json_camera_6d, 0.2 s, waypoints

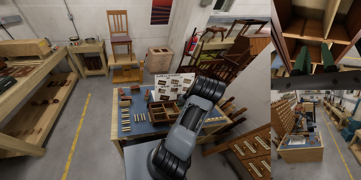R 386 140 785, -20 72 67, 45 67 -59, 26. Base. Head -11 45. Camera 1562, 0 -71 -70
{"arm": {"position": [0.386, 0.140, 0.785], "rotation": [0.871, -0.179, 0.458, 0.448, 0.673, -0.588], "gripper": 0.026}, "base": [0.000, 0.000, 0.000], "head": [-0.192, 0.777]}

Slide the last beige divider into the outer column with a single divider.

{"arm": {"position": [0.296, 0.126, 0.799], "rotation": [0.549, -0.534, 0.643, 0.830, 0.438, -0.345], "gripper": 0.026}, "base": [0.000, 0.000, -0.001], "head": [-0.192, 0.777]}
